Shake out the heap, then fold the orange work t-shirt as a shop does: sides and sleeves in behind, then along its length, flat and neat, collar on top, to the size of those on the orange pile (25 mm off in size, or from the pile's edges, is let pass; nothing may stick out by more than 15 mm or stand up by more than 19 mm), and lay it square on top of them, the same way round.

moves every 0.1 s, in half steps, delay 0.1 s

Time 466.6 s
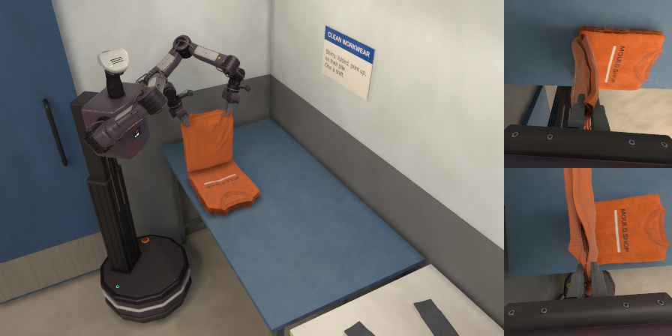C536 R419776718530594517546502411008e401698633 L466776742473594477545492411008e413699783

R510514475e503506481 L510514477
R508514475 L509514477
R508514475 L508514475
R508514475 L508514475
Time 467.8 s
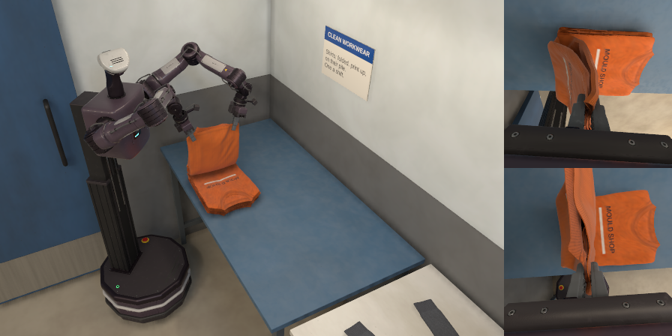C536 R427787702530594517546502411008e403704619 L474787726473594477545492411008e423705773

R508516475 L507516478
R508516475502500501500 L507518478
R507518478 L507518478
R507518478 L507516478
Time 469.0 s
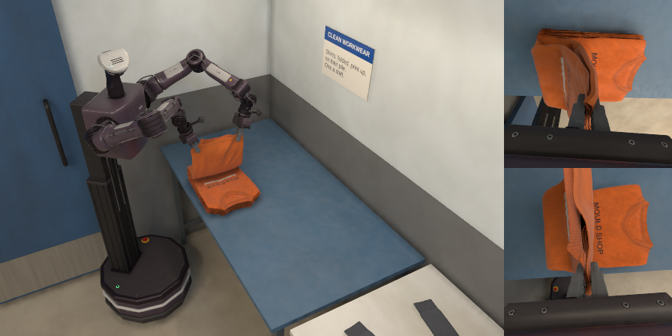C536 R433796692529594518546503411008e404710609 L479796716473594477545492411008e430710765

hold
hold
R499502496 L499502496
R500506492 L500506492
R501510487 L501510487
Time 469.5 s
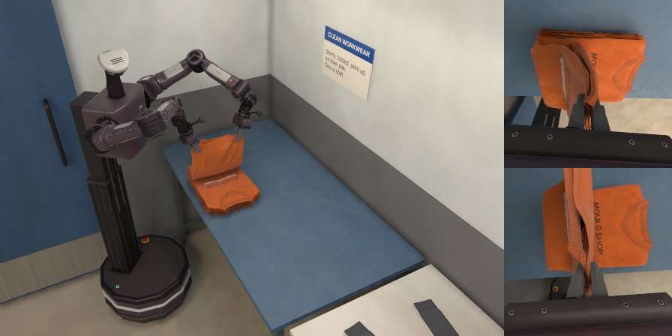C536 R433797692529594518546503411008e404710609 L479797716473594477545492411008e430711765

R502514485502500501500 L504512484
R506518482 L506516482
R507520480 L505518480
R507520480502502499500 L505518480e515526479
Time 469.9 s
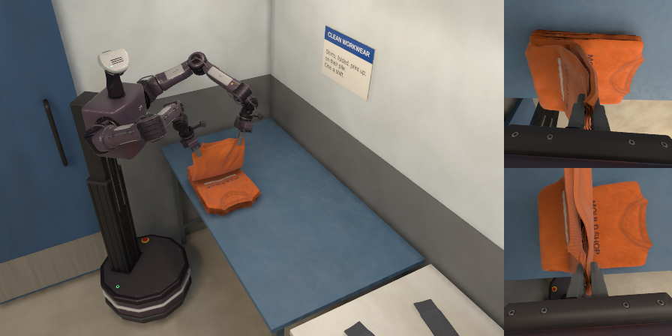C536 R434800688528594519546504411008e404712606 L481800712473593477545492411008e432713762

R505518480 L505520480
R505520480 L508520481
R507520480e496510485 L507518480
R507520480502500501500e496512485 L505520480499498498500
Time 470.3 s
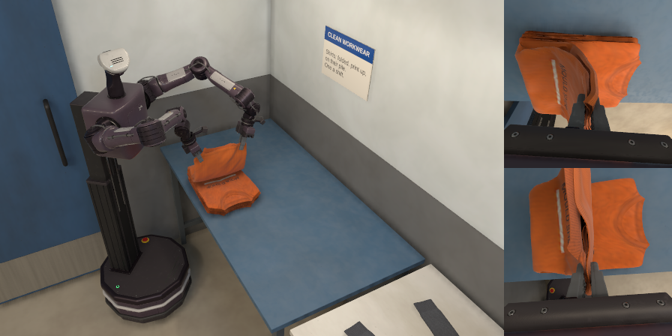C536 R436804685529594519545504411008e404715602 L483804709473593477545492411008e435717758

R505518480e495514483 L505518480
R506518482 L506516482
R504514484 L504514484
R503510487 L501510489
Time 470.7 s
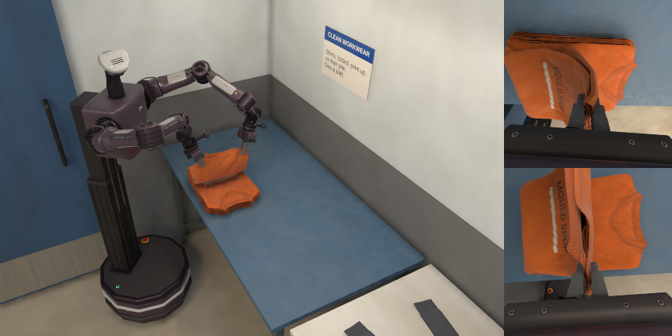C536 R439810680528594520546505411008e403717599 L485809704474594477546491412008e436721754

R500508492502500499500 L500506492
L499502496
hold
R498498501
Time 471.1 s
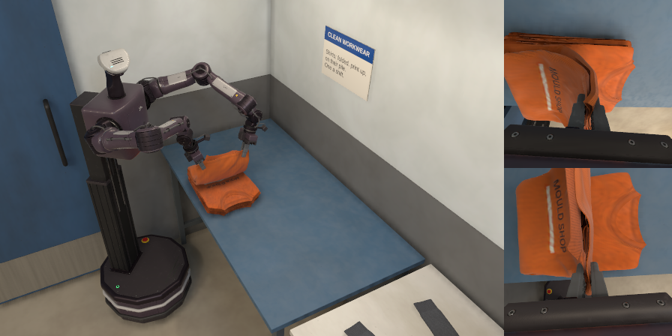C536 R439811679528594520546506411008e402719597 L486811702474594477546491412008e437722752

hold
hold
R498498499
hold
R499498498 L496498501
hold
R498498501
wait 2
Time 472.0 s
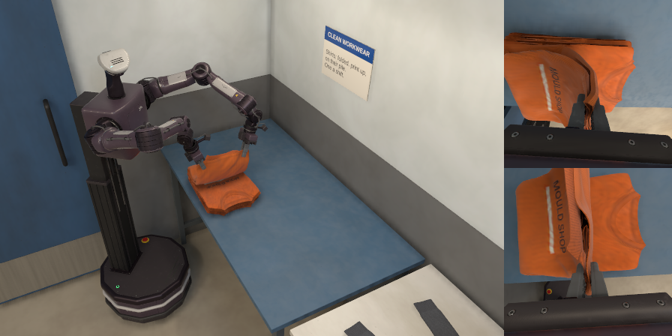C536 R440811679528594520546506411008e402719597 L486811703474594477546491412008e437722752

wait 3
R494498502 L495498503 B501500499
R491498504 L489498507 B503501497
R489498507500498500500 L485498512500498500500 B504502494
R487500512500496500500 L482500517500496500500 B506502492
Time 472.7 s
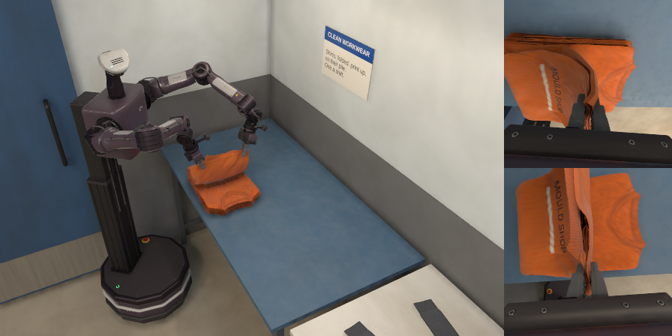C536 R439811679528594520545506411008e403719598 L486811703474594477546491412008e438722753

R481500515500496500500 L479500522500496500500 B508502490
R479500516501496502500 L475498523501496502500 B510503488
R477498516502494501500 L472498526502494501500 B511504485
R474498519502494499500 L468498529502494499500 B513504484
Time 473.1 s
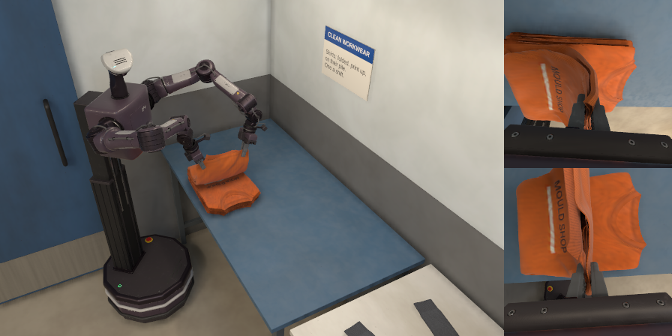C536 R439811679528594520545506411008e404719598 L486811703473593477546491412008e441722759

R473498522500494500500 L465498532500494500500 B514504483
R471498522500492500500e506492517 L463498534500494500500 B514504482
R471500522500492500500 L464498536500494500500 B514504481
R469498523502492499500 L462496537500492500500 B515504481
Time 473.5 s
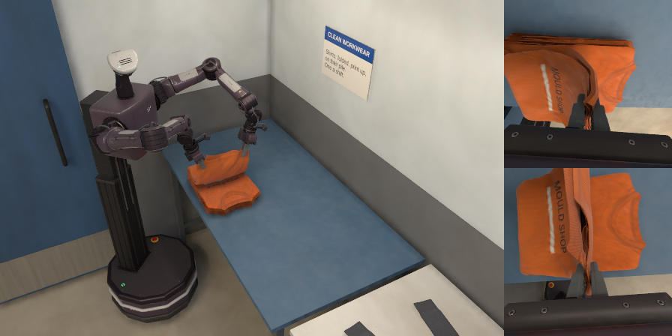C536 R439811679528594520546505411008e407718597 L486811703474594477546491412008e448721766

R469498523502492499500 L462498535500492500500 B515505481
R471500522501494502500 L463498532501494502500 B514505482
R471500524501494502500 L465498534501494502500e480498536 B514504482
R471498522500494500500 L467498533502494499500 B513504483
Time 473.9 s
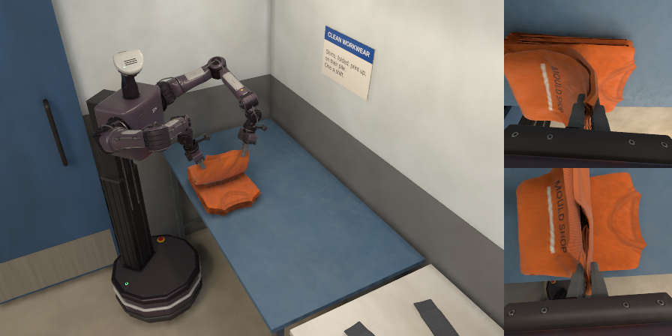C536 R439811679528594520545506411008e410718597 L486811703473593477546491412008e454723772

R473498517502494499500 L468498527502494499500 B512504484
R477498514502494499500 L470498526500494500500 B511503486
R479498514500494500500 L475498523500496500500 B510503488
R483498513 L480498518501496502500 B508503490
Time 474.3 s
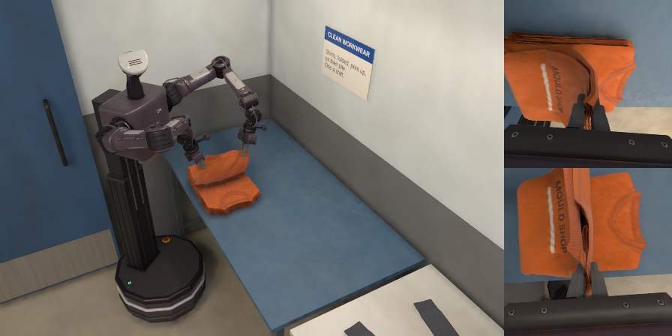C536 R439811679528594521546506411008e412718596 L486811703474594477546491412008e458724776

R486498510500498500500 L483498515 B506502492
R489498507 L487498512 B504501494
R490498503
L494498500502500499500
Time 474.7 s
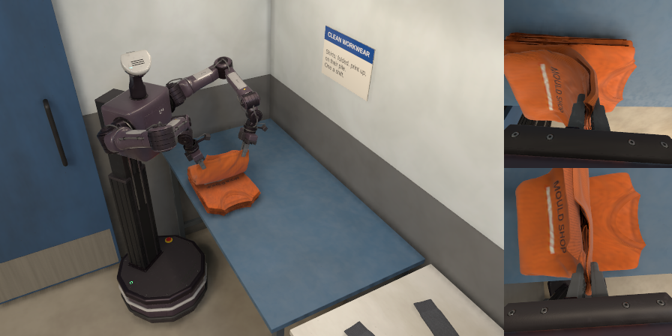C536 R439811679528594520545505411008e414718597 L486811703473593477545491411008e461725778

hold
R498500501
L498498501500500500500
hold
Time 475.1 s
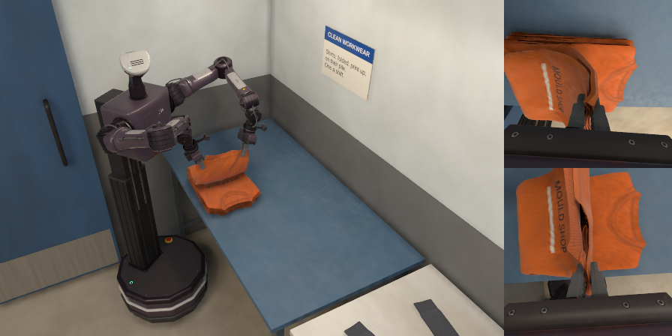C536 R439811679528594520545505411008e414718597 L485811703473594477546492411008e461725777

hold
hold
hold
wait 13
R497502497 L497502497
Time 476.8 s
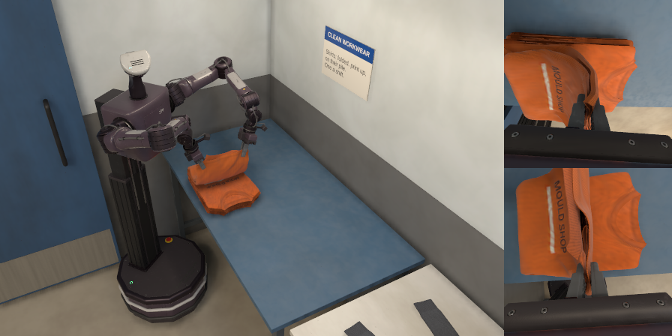C536 R439811679528594520545505411008e414718597 L486811703473593477546491411008e461725778

R498504494502500501500 L498504494502500501500
R502508491 L502508491505500503500
R503512489504500501500 L503510489507500502500
R503514487507500502500 L503512487507500502500
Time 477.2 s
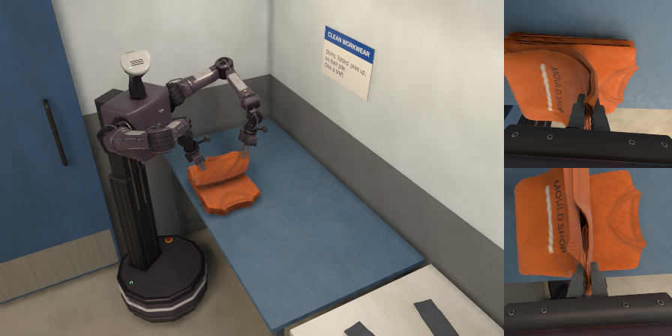C536 R440813678527594521545507411008e414719595 L486813702472594479546494411008e463725775

R502516485 L503514487507500502500
R502516485505500503500 L503516487507500504500
R503516487507500502500 L505516486507500504500
R504516484 L504516484509500502500
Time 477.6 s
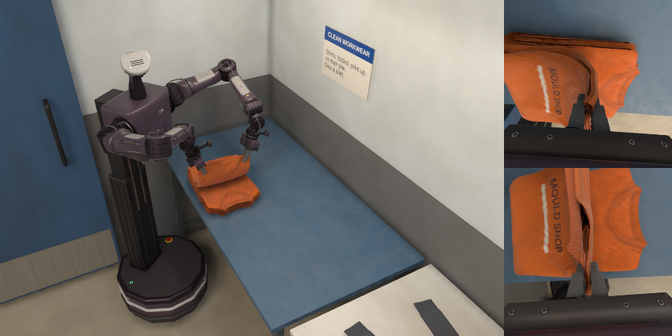C536 R441817675525593525545511412008e412723590 L487817699469594484546500411008e467724768

R504516484505500503500 L504516484509500502500
R502516485505500503500 L502516485507500504500
R503516487507500502500 L503516487507500504500
R505516486507500502500 L505516486507500502500
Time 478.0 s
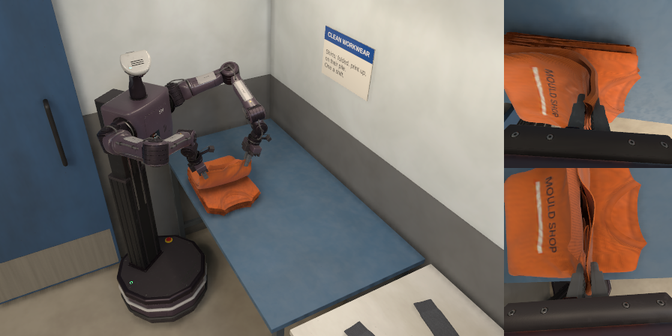C536 R442820672524593528545514412008e409727586 L489820696467594489546506411008e470725760

R504516484505500503500 L504516484507500502500
R502516485505500503500 L502516485507500504500
R503518487507500502500e488510487 L503514487509500504500
R503518487507500502500e488510487 L503516487509500502500
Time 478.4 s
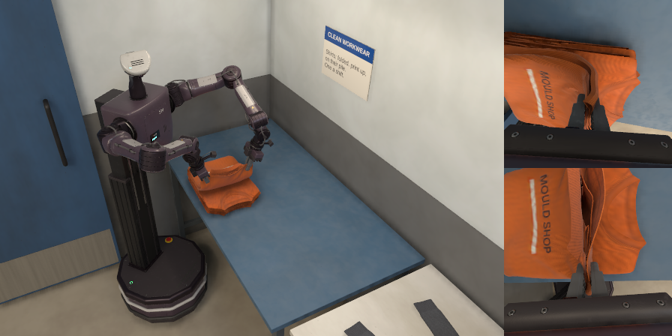C536 R444825668522592532545520413008e407730582 L491825693464593495546513412008e473726752

R505514486 L503516487507500502500
R503516487505500503500 L503516489507500504500
R505516486507500502500 L505516488509500504500
R505518486507500502500 L505518486509500504500
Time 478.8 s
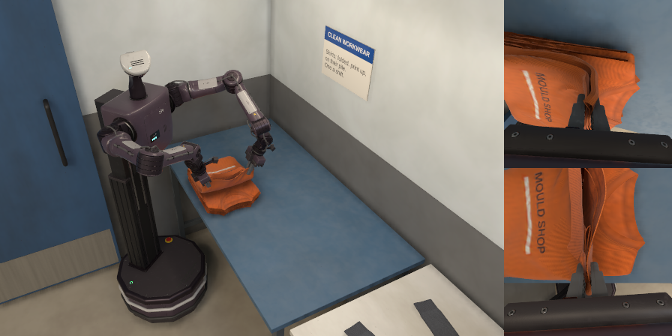C536 R445829666520591535545524414008e405733579 L492829690461592500546519413008e475728743

R503518487507500502500 L502516485507502504500
R503514487505500503500 L501514487507500504500
R502512491505500503500 L502512491507500502500
R500508494 L500508494504500501500
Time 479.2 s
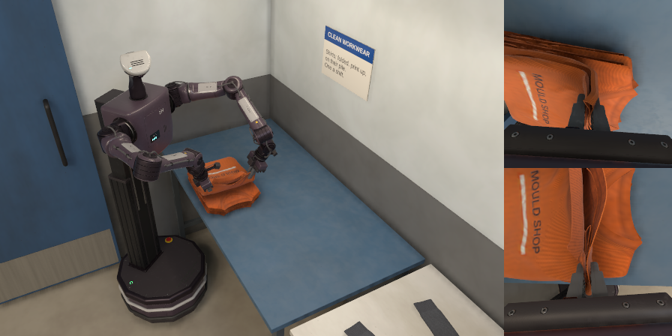C536 R447832663518590539544528415008e402736577 L493832687458591506545526414008e476731732

R501506496 L499504496
L499502498502500499500
L498500501
L496498501
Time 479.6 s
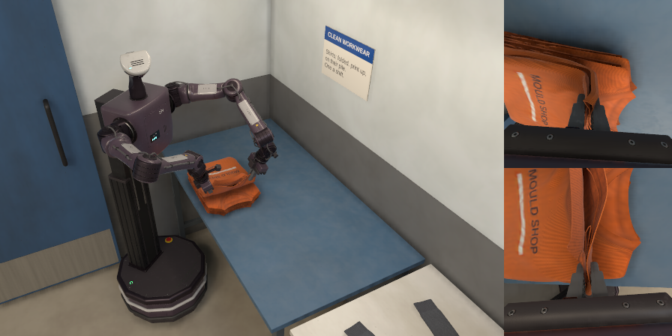C536 R447834662518590540544529415008e402737576 L494834686458590507544527415008e476733728

hold
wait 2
R498500499502500501500 L498500501501500502500
R499502496 L498502499
R501506496502500501500 L499504496502500501500
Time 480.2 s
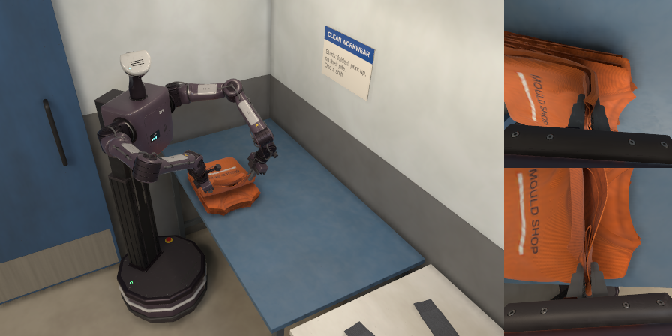C536 R447834662518590540544529415008e401737576 L494834686458590507544528415008e476733728

R501508496504502501500 L499506496504500501500
R502508493505502503500 L501510496505500503500
R502510491505500503500 L500510494505500503500
R500510492505500503500 L500510494504502501500
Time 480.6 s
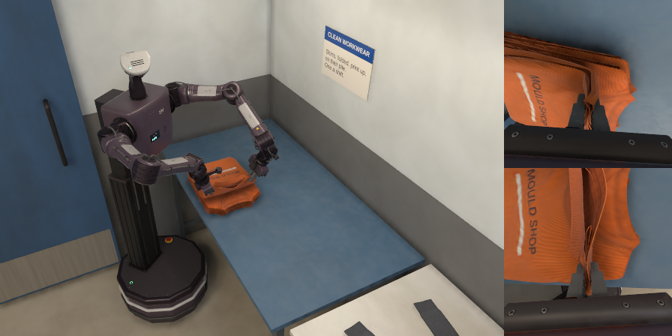C536 R448836661517589542543532416008e400739575 L495836685456589509544530416008e475735723

R502510493504500501500 L500510494504502501500
R502510493504500501500 L500510494502500501500
R500512494 L498510494
R500510494502500501500 L499510496502500499500
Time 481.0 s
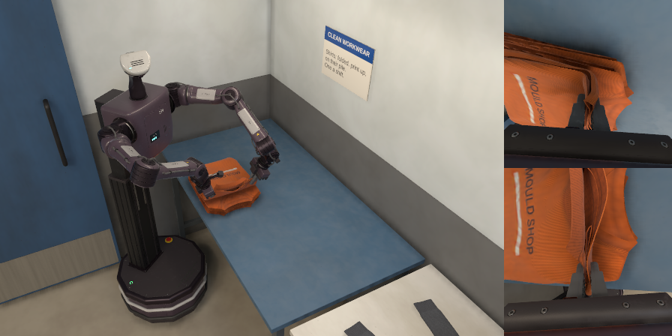C536 R449838659515588545543536417008e399741574 L496838683455589512543533416008e474738717

R501508496502500501500 L499508498
R499506496502500501500 L499504498
R499504498502500501500 L498504499501500502500
hold
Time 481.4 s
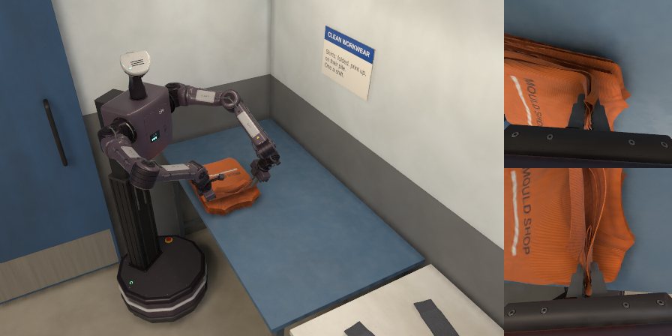C536 R449840658514587547543537418008e399743574 L496840682455588513543534416008e474740714

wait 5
R498500501
hold
hold
R498500501500500500510 L496498501500500500509
hold
hold
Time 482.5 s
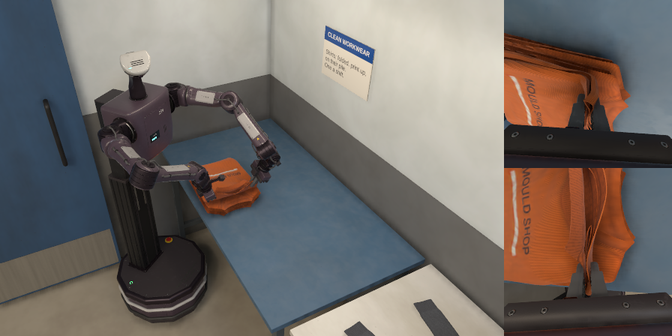C536 R450841658514587547542538418008e399743574 L496841682454588513543534416008e473741713

hold
hold
hold
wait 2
L495498505
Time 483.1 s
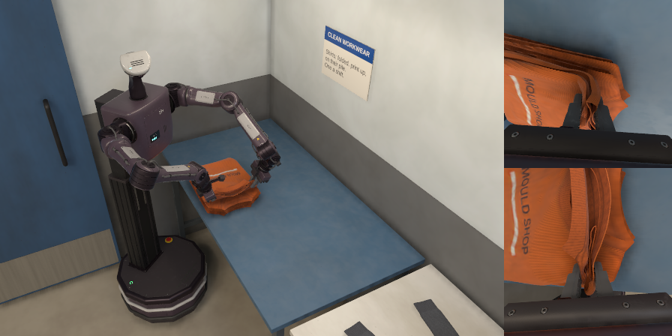C536 R450841658514587547542538418018e399743574 L496841682454588513543534416017e473741713

hold
hold
hold
R499496498498500499500 L498498499499500498500
R503494495495500497500 L499496496497500497500
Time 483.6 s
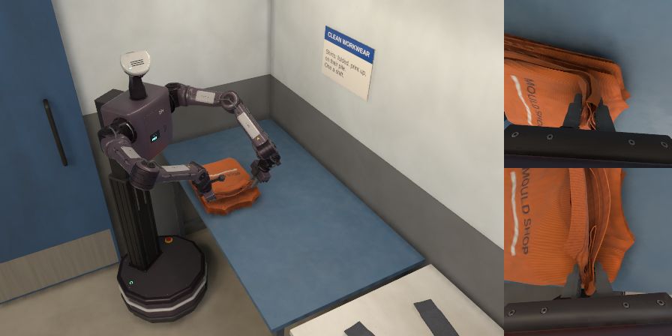C536 R450841658514587547542538418018e399743574 L496841682454588513543534416017e473741713

R504492491493500496500e505484505 L502494491495500495500
R505490488488500493504 L503492489493498496505
R507490486485500491500 L505490486490498494500
R508488483485500491507 L506486484488500493507
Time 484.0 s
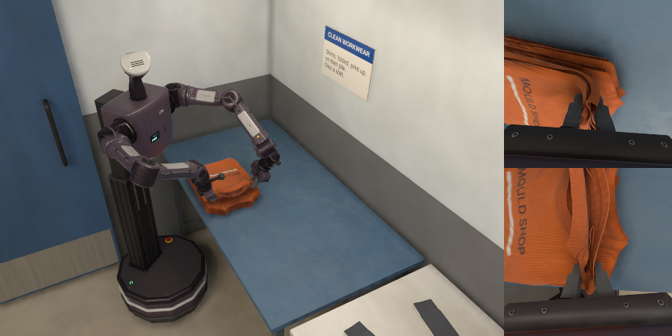C536 R451840656517589542544531416018e400740574 L497840680457590510544530416017e474740716

R507486480483500492500 L506486482486500493500
R508484481483500492500 L506484482483500492507
R508482481485500491500 L506482484483500492500
R508480483486500493504 L508480481483500492500
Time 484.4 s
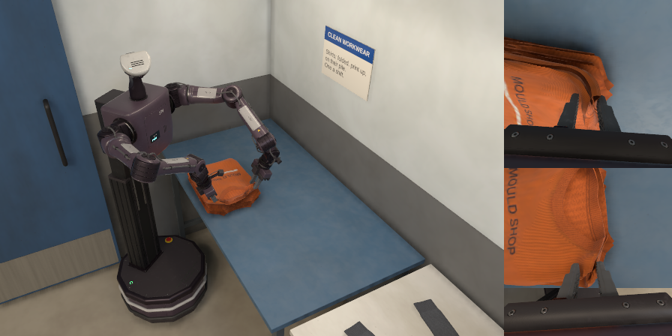C536 R453837651523592531545518413025e401736575 L499837676462592500545519413027e476737723

R508476483484500494500 L506476482485500491500
R506474484483500492500 L504472484485500491504
R503470489486500493500 L503470489486500493500
R500468494490500494503e505472511 L501466496488500495500e500482525
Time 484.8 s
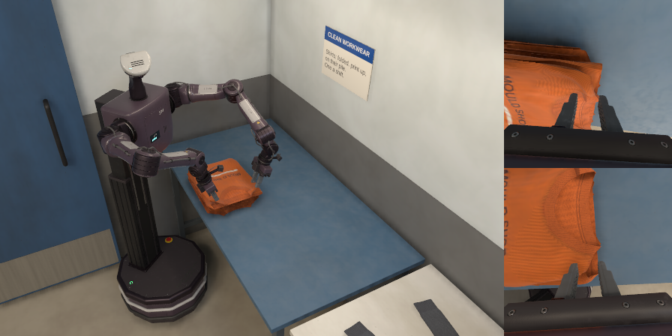C536 R455832648528594520546505411029e402731577 L501832672468594489546505411031e476734731

R498464501495500497500 L496464501493500496500e498476523
R495464505 L493462506495500497500
R492462508 L492462508
R494460508 L492460510498500499500
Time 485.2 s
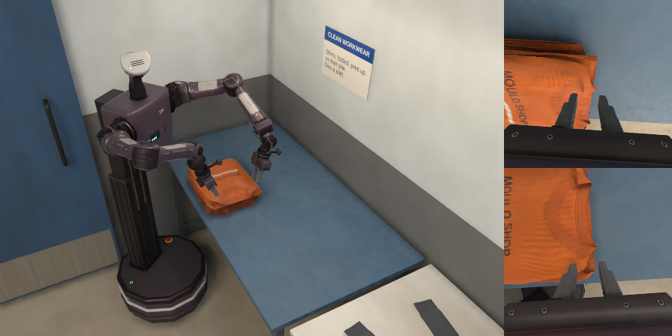C536 R455824648530594516546500411032e401725578 L501824672471594483546498411031e476730739

R489466513 L491466515
R484472519 L491470521
R479476524 L489474528
R476480525500500500497 L488478532501500502497
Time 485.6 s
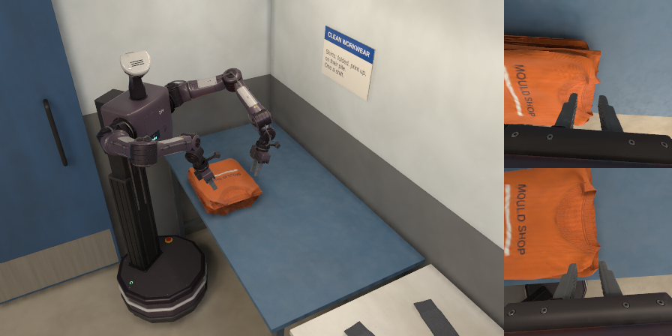C536 R453817650530594516546500411032e401721579 L500817675472594482546497411031e474726744

R476480527e508482514 L488480534
R476480527500500500495 L488480534
R476480527 L490480534
R476480525 L490480532502500499496
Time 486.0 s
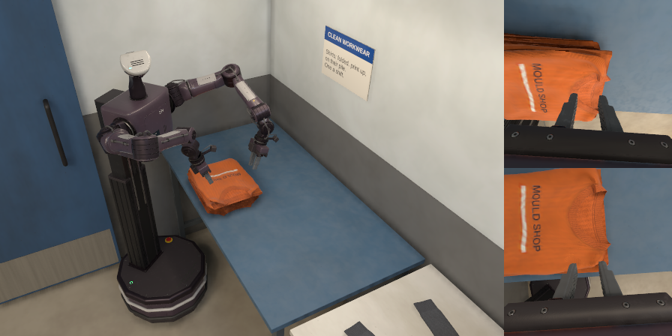C536 R448812656530594516546500411027e402717582 L498812682471594482546497411029e472724752

R476480525 L488478532
R476478525500500500497 L488478532
R474478525 L488480532
R476480525 L488480532502500501497
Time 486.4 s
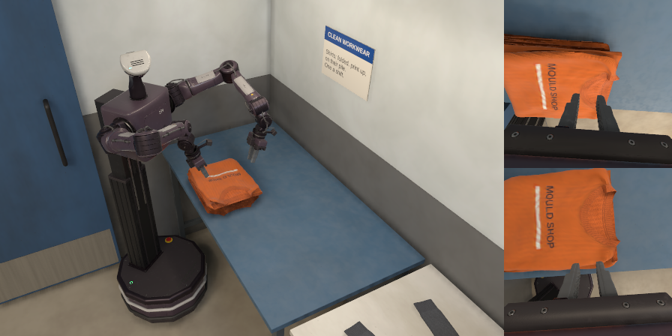C536 R443808662530594516546500411024e404715585 L496808690472594482546497411025e470722759

R476480527 L488478532
R476480525500500500496 L488480532
R476480525 L490480532
R476480525e506480523 L488480532501500502497
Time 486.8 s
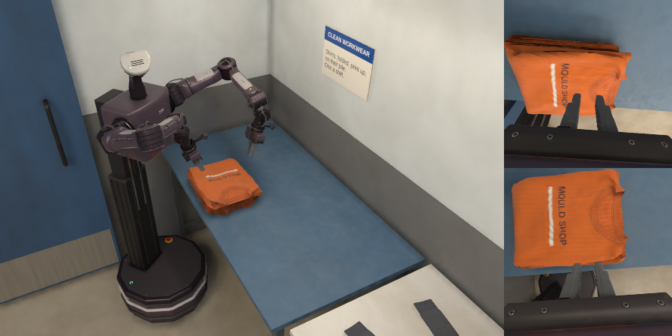C536 R438804668530594516546500411020e406712589 L494804697471594483547498412022e467721765

R474480525 L488478532502500501500
R476480525500500500497 L488478532e487484514
R477482523 L489480528e487482512
R480484520 L491484523
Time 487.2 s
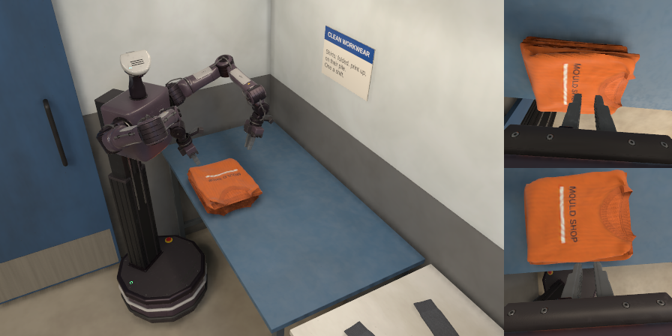C536 R433799674530594515546500411017e407707594 L492800705470594484547499412019e464719771

R485488514 L492488519
R490492509 L495490512500500500497
L495494505
R496498501
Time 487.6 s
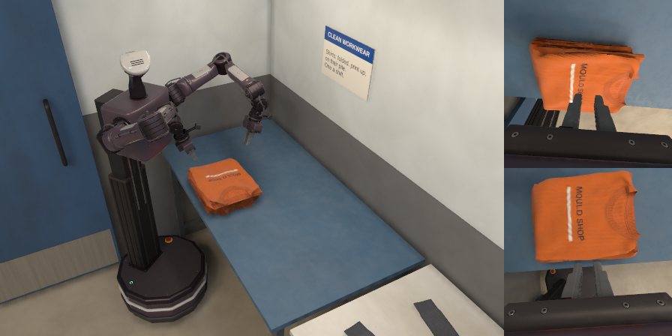C536 R430797677530594515546500411017e408705598 L491797709470594484547499412019e461718774

hold
hold
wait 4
R495498497 L499500496
hold
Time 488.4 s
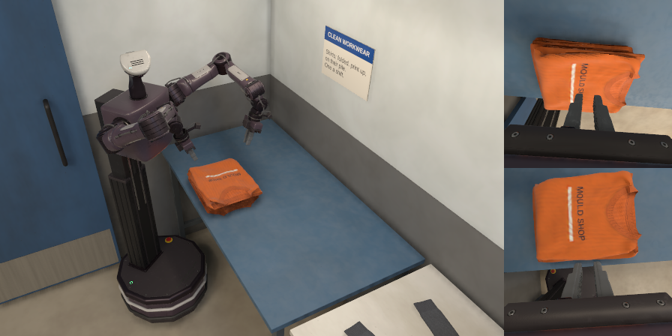C536 R430797677530594516546500411017e408705598 L491797709470594484547499412016e461718774

L497498497
hold
hold
L491506506501500498500
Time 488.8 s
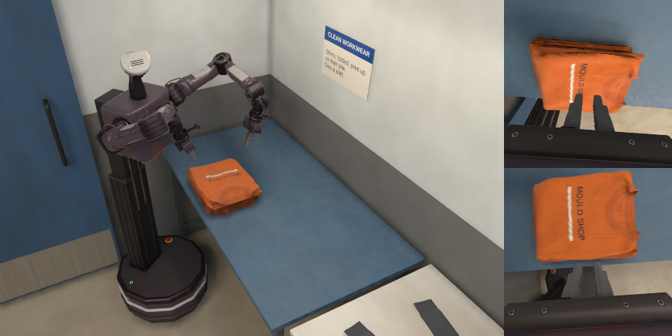C536 R430797677530594516546500411017e408705598 L491797709470594484547499412016e461718774

L487514512503500495503
L478522520504502493500
L474530527506502490505
L470538535507500488500
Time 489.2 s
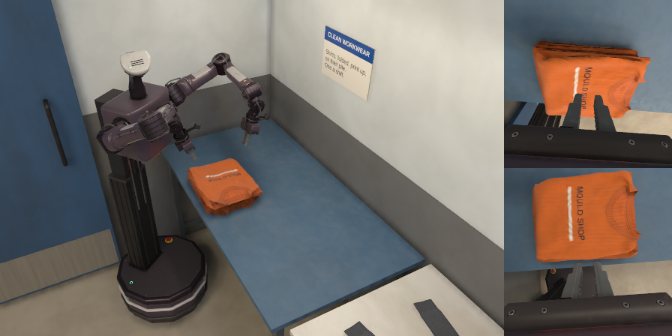C536 R430797677530594516546500411017e408705598 L488801712474596486546500411021e460720777

L465544540509500485503
L463546541508500483500
L464546538509500485500
L466546538509500485500
